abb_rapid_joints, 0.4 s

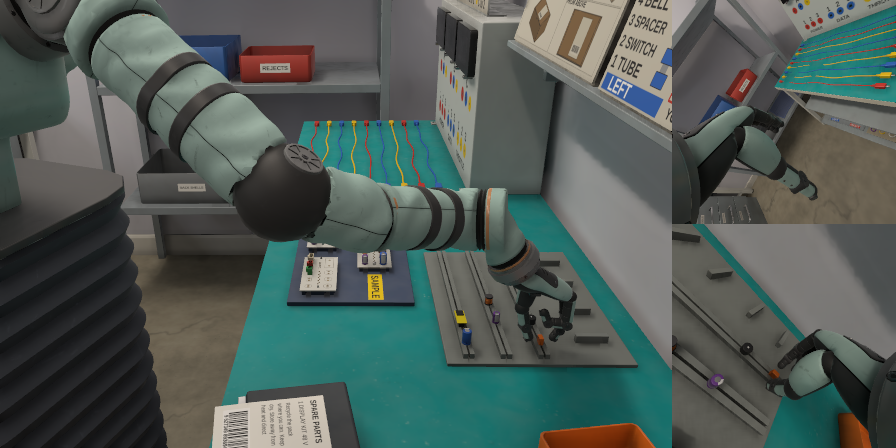R joints -18 55 15 73 45 -55 72, 239 -729 30, 0 0 -100, 35 -93 0, 11, tips 13 23 105, 13 56 105, 6 37 62. L joints 49 13 -21 96 53 -123 78, 554 82 255, 0 0 -100, -100 0 0, 81, tips 13 10 103, 18 -89 104, 3 -89 105. Torso joints 308. Base. Camera -488 -741 511, 83 36 -42, 39 -92 -2
T_ROB_R: MoveAbsJ [-18.0,54.8,14.6,72.9,44.5,-55.3,71.5], vmax, fine, tool0;
T_ROB_R: g_MoveTo 10.9;
T_ROB_R: Set_thumb [12.7,22.7,104.7];
T_ROB_R: Set_index [12.6,55.8,105.2];
T_ROB_R: Set_middle [5.6,36.5,61.8];
T_ROB_L: MoveAbsJ [48.8,12.6,-21.5,95.6,52.8,-122.5,77.6], vmax, fine, tool0;
T_ROB_L: g_MoveTo 80.6;
T_ROB_L: Set_thumb [12.7,10.3,103.3];
T_ROB_L: Set_index [17.8,-89.0,104.3];
T_ROB_L: Set_middle [3.4,-89.5,105.3];
Set_torso [308.4];
Set_base [0.0,0.0,0.0];

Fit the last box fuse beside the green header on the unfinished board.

T_ROB_R: MoveAbsJ [-17.4,54.4,14.2,72.0,43.8,-54.6,71.3], vmax, fine, tool0;
T_ROB_R: g_MoveTo 10.6;
T_ROB_R: Set_thumb [12.7,23.1,104.7];
T_ROB_R: Set_index [12.4,55.8,105.2];
T_ROB_R: Set_middle [5.5,36.6,61.5];
